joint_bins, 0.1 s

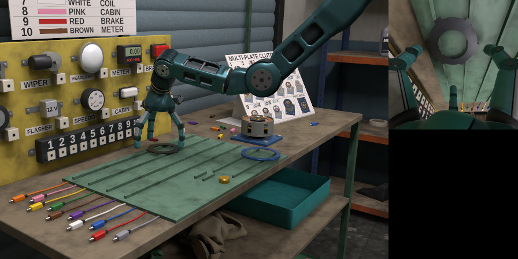R joints -19 36 66 -26 -76 -125, 608 146 49, 1 11 -99, -83 55 5, 131, tips 0 -74 153, 64 37 152, -64 37 153. Torso joints 728. Base. Camera -205 1055 414, 57 -78 -26, -80 -60 1

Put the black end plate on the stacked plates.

128 128 125 127 131 130 226 128 128 128 128 128 128 128 128 128 128 128 128 128
